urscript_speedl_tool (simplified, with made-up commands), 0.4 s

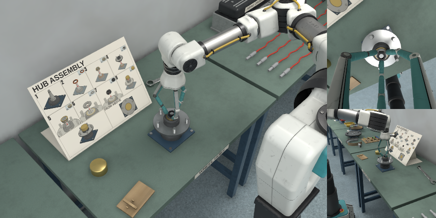R 30 922 873, 0 100 0, 97 0 -25, 28, tips 0 -20 200, 18 10 200, -18 10 200. Base. Camera 1043, 0 72 70, 100 0 0

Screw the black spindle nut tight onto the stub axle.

speedl(in_tool([0.000, 0.000, 0.000, 0.00, 0.00, 0.00]), a=5)
rq_move(248)
set_thumb([0.000, 0.028, -0.009])
set_index([-0.032, -0.018, -0.012])
set_middle([0.033, -0.021, -0.014])
set_base([0.000, 0.000, 0.000])
